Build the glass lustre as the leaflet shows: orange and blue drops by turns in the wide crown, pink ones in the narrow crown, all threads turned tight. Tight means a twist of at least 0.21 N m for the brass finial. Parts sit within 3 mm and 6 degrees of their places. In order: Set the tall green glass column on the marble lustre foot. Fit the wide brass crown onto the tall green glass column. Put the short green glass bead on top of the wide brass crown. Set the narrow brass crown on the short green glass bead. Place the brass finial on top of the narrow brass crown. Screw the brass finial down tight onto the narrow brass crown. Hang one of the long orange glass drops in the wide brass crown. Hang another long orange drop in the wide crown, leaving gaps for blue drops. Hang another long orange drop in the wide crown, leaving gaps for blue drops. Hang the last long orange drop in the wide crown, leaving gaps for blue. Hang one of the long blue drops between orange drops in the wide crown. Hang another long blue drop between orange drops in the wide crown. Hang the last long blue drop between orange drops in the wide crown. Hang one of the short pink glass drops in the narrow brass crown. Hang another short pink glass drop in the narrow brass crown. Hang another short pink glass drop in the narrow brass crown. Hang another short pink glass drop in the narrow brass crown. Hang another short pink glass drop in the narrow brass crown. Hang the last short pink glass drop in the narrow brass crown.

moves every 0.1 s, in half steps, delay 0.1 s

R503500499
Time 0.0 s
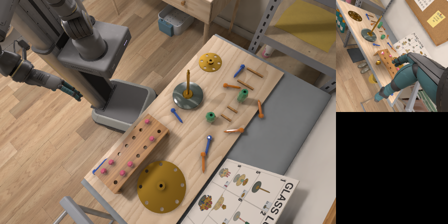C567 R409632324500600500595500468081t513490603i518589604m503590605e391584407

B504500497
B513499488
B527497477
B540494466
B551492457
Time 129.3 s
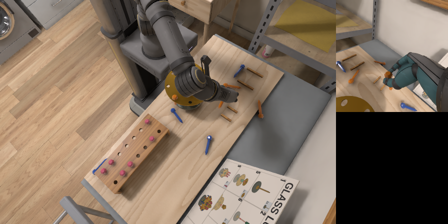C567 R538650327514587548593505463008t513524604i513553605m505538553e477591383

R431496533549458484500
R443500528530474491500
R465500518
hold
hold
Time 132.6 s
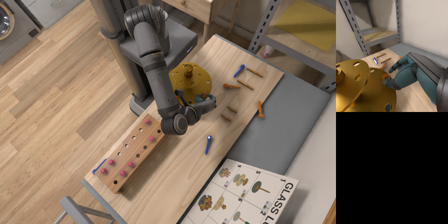C567 R523663332502563578600504494012t513522604i513556606m505538553e475606364

R538424491478514504500i500503500m500499506
R553420510460526506500m500500505
R559430518449534509500
R573454521436544516500
R584480520433552521500
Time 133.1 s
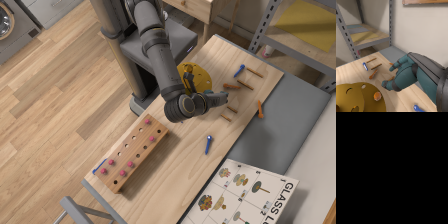C567 R532648329509578562598505480019t512517604i513562606m505536561e476596375

R586516520434560530500
R577544522442566532500
R558562529456570528500
R542566534474572517500
R524562539487570507500
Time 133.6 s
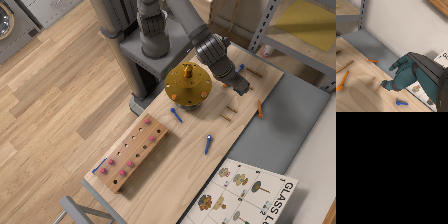C567 R549652332506598517577506436019t512517604i513562606m505536562e479585400

R513556540496568501500
R506550542499566496500
R499548544500568494500
R495550549500572492500
R492554554499576491500
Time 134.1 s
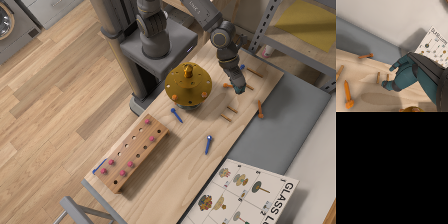C567 R552665342511599508534503406019t512517604i513562606m505536562e480584406

R485566567497572489500
R480576578493562487500
R480570571495540488500
R483554553498522493500
R491530529
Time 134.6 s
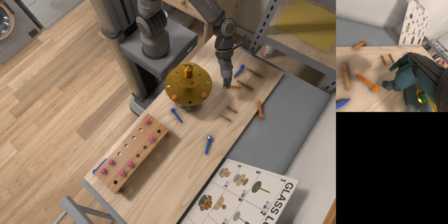C567 R549680357520598497485500401019t512517604i513562606m505536562e484585406

R495514511
hold
hold
hold
hold
hold
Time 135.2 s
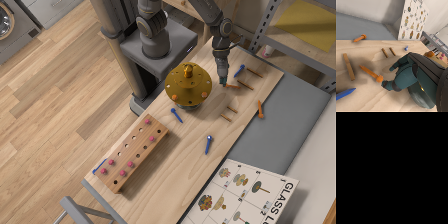C567 R548684361522598497482501402019t512517604i513562606m505536562e485585406

hold
R503500499
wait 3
R503516499498500499500
R505530497
R507542498
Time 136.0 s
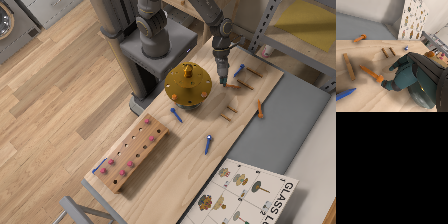C567 R548684361522598496482500402019t512517604i513562606m505536562e486585406

R508540496t500503501i500496500e529514467
R507534498t500508501i500494500
R505526497t500508500i500494500
R503514499501500498500i500494500
Ri500498499
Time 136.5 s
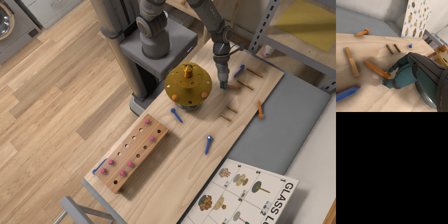C567 R550693360522598496482500402011t513523605i513557606m505536562e492588399

Rt501506498i501494498
R501500498t501510497i501491497m500500498
Rt501511497i501489497m500500497
hold
Rm500500497
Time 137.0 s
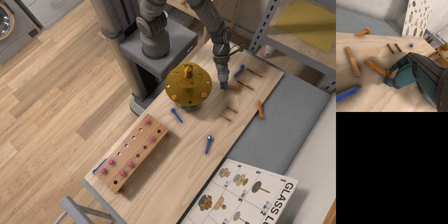C567 R550694360523597496482500402007t513526604i513554605m505536560e493588399

R498498499
R498484499m500500497
R501466498499500502500
R501438498501496511500
R499418502502492526500m500500498
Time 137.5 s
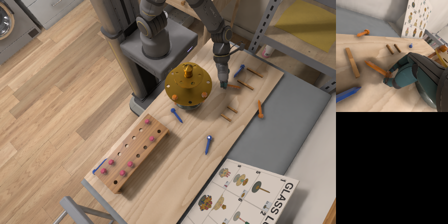C567 R550691360522597496482500402007t513525604i513554605m506536556e491587400

R498410506505482552500
R498414508508472576500
R495422509507466590500m500501498
R488426511504464595500
R479426512496464595500
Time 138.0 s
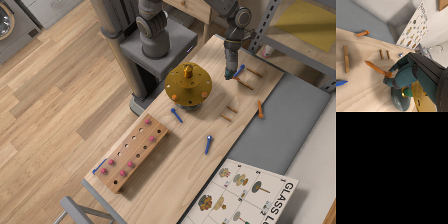C567 R548673361482598499497499400007t513525604i513554605m506537554e489586403

R471426512490462593500
R456426513484460591500
R441430513479458588500
R423442512475460580500
R414458509475464566500
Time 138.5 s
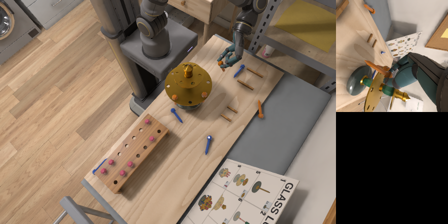C567 R538655364425562478528499404008t513525604i513554605m506537553e495588402

R420476502482476545500
R435490499490488524500
R463498497
R484500497
hold
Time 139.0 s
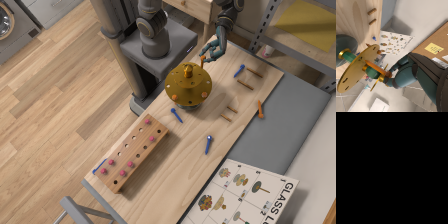C567 R522649365415531457545500411008t513525604i513554605m506537553e487585409

hold
R501512498
R501524498
R501536498
R501542498
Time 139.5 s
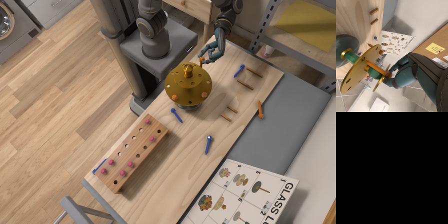C567 R522651365415531458544500410008t513525604i513554605m506537553e488585408

R500556500
R500568500
R500564500
R501550498
R499528497
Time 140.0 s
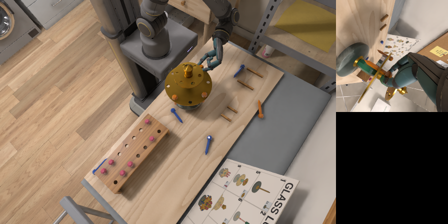C567 R522664365415531458544500410008t513525604i513554605m506537553e496589403

R499512497
Rt500511497
hold
hold
R501500498501498498500t500505499i501495499
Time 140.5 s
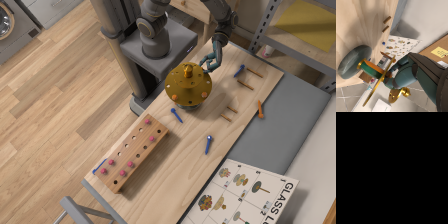C567 R522667365415531458544500410008t512525604i513554605m506537553e499590401

Rt501500500i500499500
R500498500t501499500i500501500
R500496500t501498500i500501500
R508486502t500498500i500502500
R515472505t500497500i500503500
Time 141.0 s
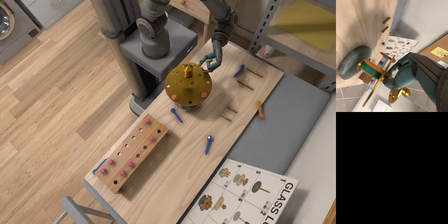C567 R522666365415532457545500411011t513523604i513556605m506537553e498590402

R522450509t500496500i500503500m500500501
R522430509500502500500m500499505
R517410507i500502500m500498506
R509396505m500499506
R504386501t500499500m500500505
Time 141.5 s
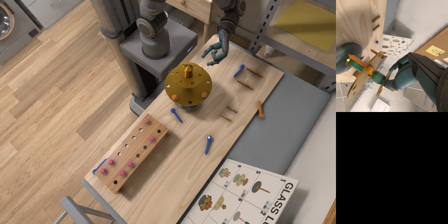C567 R527652367415532458544500410016t513519604i513559605m506536558e493587405

R500384500
R501386498499500502500
R501390498
R501406498
R499426497
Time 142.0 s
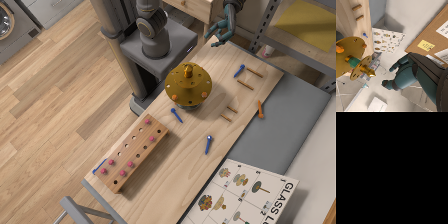C567 R527627367415532458544500410017t513519604i513560605m506536562e481584413

R499456497
hold
hold
hold
B500499500
B500494500
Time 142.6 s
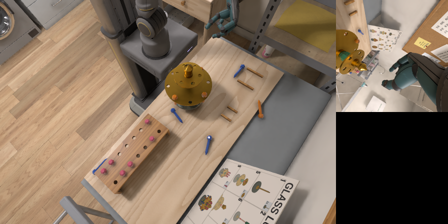C567 R527619367415531458544500410017t513519604i513560605m506536562e478584415

B500483500
B500471500
B501459500
B501449500
B501441500
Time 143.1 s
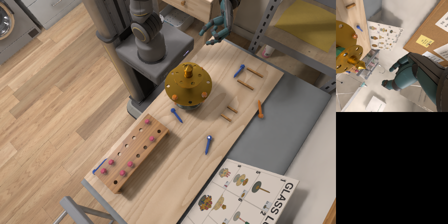C567 R520619359415531458544500410017t513519604i513560605m506536562e471584407

B501435500
B502432500
B502432500
B501434500
B501438501
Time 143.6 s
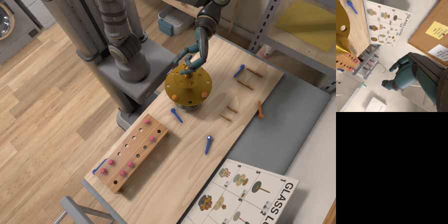C567 R499619333415531458544500410017t513519604i513560605m506536562e451584381

B501444501
B501453500
B500463500
B500475500
B500488500
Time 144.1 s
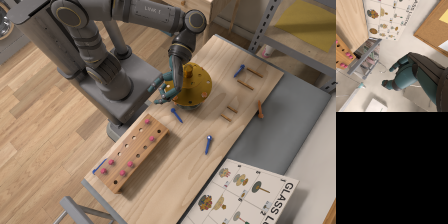C567 R482619311415531458545500410017t513519604i513560605m506536562e434584359

hold
hold
hold
hold
hold
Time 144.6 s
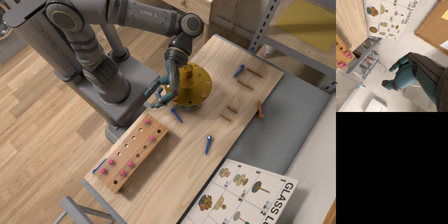C567 R480619310415531458545500410017t513519604i513560605m506536562e432584357

hold
R515508500501498498500t500501500i500499500
R530516503503496497500
R559524512508486488500
R581526523515472478500
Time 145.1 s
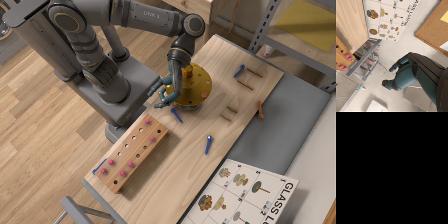C567 R484621310416533457546500411016t513519604i513560605m506536562e434584356

R599530531531452461500
R605534533547436450500
R604540528562428444500
R600546521569428446500
R596554513575432454500
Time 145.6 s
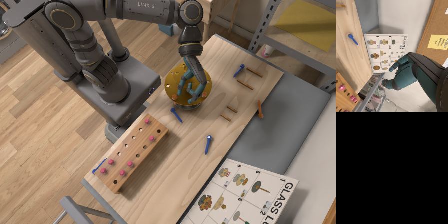C567 R507631316453570446578504438016t513520604i513559605m506536562e431583358

R594556506577436461500
R590556501573444468500
R585554495564452476500
R584558493560458483500
R586566491560462487500
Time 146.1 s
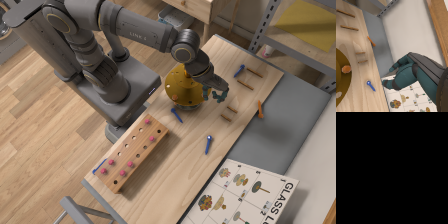C567 R528644319491598482598505481016t513520604i513559605m506536562e431583355

R593572491559466491500
R597576491557472493500
R602578490554486494500
R606582489554500494500
R613588487550516495500
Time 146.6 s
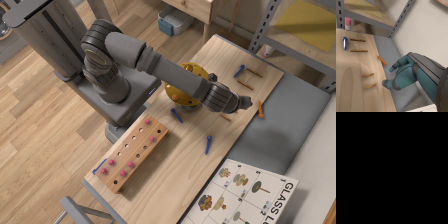C567 R550661319496597524600503503016t513520604i513559605m506536562e454593336

R617594486544528493500
R619592489531532493500
R612586491516530495500
R590570493506522495500
R564554497
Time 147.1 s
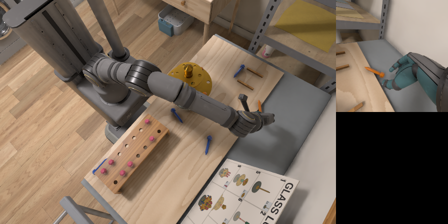C567 R576680318506587548599501485016t513520604i513559605m506536562e475617325

R534530498499506497500
hold
hold
hold
hold
hold
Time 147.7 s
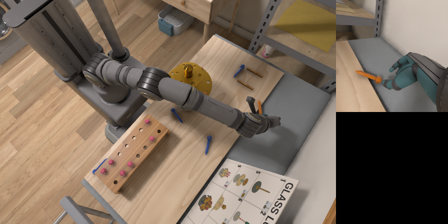C567 R582686317509588547598500481016t513520604i513559605m506536562e481628326

hold
R498498499
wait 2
R501516509
R503534518
R504548526
R504548526
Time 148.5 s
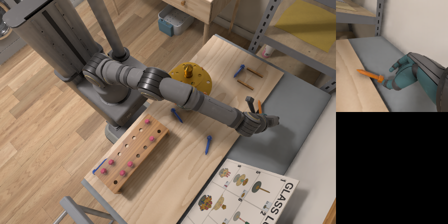C567 R583689319509588547598500481016t513520604i513559605m506536562e481629326

R504540522
R502528515
R500514508
hold
Rt500498500
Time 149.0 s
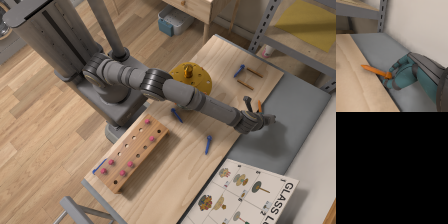C567 R583696323509588547598500481014t512522604i513559605m506536562e483631327

Rt500500501i500497500
Rt500503501i500495500
Ri500495500
Rt500504500i500495500
Rt500502499i500497499
Rt501507498i501494498m500500499
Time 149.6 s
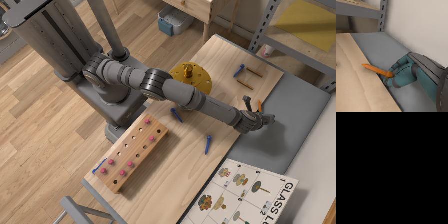C567 R583697324509588547598500481009t512524605i513556606m506536562e483631327

Rt502511497i502490497m500500497
Rt501511497
Rt501511497i501490497m500500497
Rm500500497
hold
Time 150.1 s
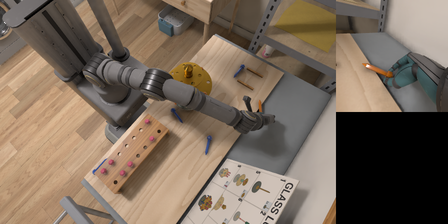C567 R583697324509588547598500481007t513526604i513554605m506536559e483631327

Rm500500497
hold
hold
R498482499m500501498
R500464500
R500446500
